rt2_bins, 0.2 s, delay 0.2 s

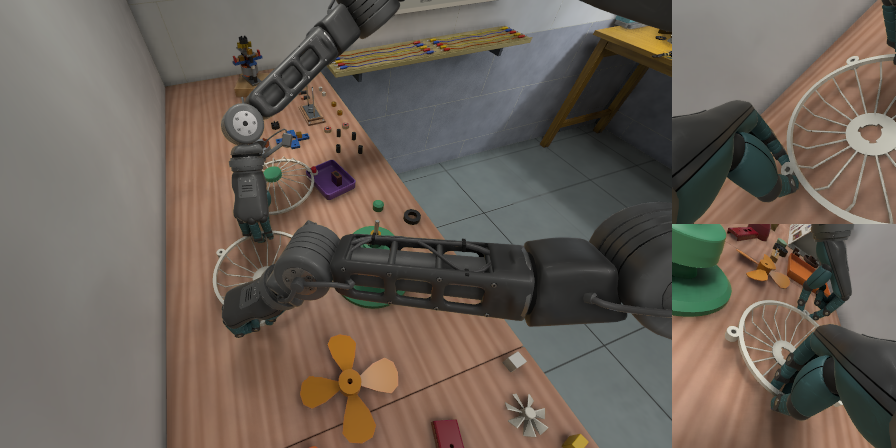R 575 -151 40, 0 0 -100, 27 96 0, 3, tips 15 36 125, 24 54 126, 7 54 126, -10 40 66. L 626 40 38, 0 0 -100, -96 26 1, 4, tips 15 -32 124, 16 -58 126, 6 -44 72, -10 -40 64. Base. Camera 568 296 560, -21 -61 -76, -94 34 -1

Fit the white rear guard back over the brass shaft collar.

0 128 128 131 128 128 128 254 128 130 127 128 126 127 128 128 128 128 128 127 128 128 131 128 128 128 255 128 130 129 128 127 129 128 128 127 128 128 127 128 128 128
